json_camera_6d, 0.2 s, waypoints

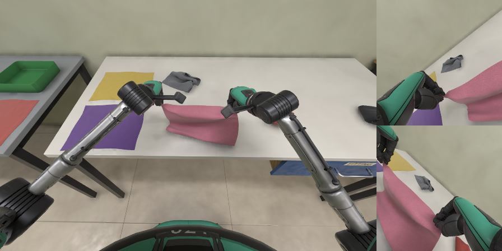R 153 -56 559, -4 39 92, -17 -91 38, 0, tips 14 46 122, 22 49 125, 3 51 126, -13 47 121, -27 49 110. L -107 -84 584, 0 39 92, 0 92 -39, 0, tips 14 -46 123, 22 -51 126, 5 -46 124, -12 -47 122, -27 -49 109. Base. Head 0 49. Camera 1359, 0 -61 -79
{"right": {"position": [0.153, -0.056, 0.559], "rotation": [-0.985, 0.138, -0.106, -0.169, -0.909, 0.380], "gripper": 0.000, "thumb": [0.014, 0.046, 0.122], "index": [0.022, 0.049, 0.125], "middle": [0.003, 0.051, 0.126], "ring": [-0.013, 0.047, 0.121], "little": [-0.027, 0.049, 0.110]}, "left": {"position": [-0.107, -0.084, 0.584], "rotation": [1.000, -0.005, 0.000, 0.005, 0.922, -0.386], "gripper": 0.000, "thumb": [0.014, -0.046, 0.123], "index": [0.022, -0.051, 0.126], "middle": [0.005, -0.046, 0.124], "ring": [-0.012, -0.047, 0.122], "little": [-0.027, -0.049, 0.109]}, "base": [0.000, 0.000, 0.000], "head": [0.001, 0.850]}

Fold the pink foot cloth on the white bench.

{"right": {"position": [0.152, -0.038, 0.539], "rotation": [-0.985, 0.135, -0.110, -0.164, -0.935, 0.313], "gripper": 0.000, "thumb": [0.020, 0.078, 0.103], "index": [0.019, 0.029, 0.114], "middle": [0.005, 0.038, 0.119], "ring": [-0.013, 0.047, 0.121], "little": [-0.027, 0.049, 0.110]}, "left": {"position": [-0.108, -0.065, 0.564], "rotation": [1.000, -0.005, -0.001, 0.005, 0.950, -0.313], "gripper": 0.000, "thumb": [0.021, -0.081, 0.103], "index": [0.019, -0.027, 0.114], "middle": [0.005, -0.038, 0.119], "ring": [-0.012, -0.046, 0.122], "little": [-0.027, -0.049, 0.109]}, "base": [0.000, 0.000, 0.000], "head": [0.001, 0.850]}
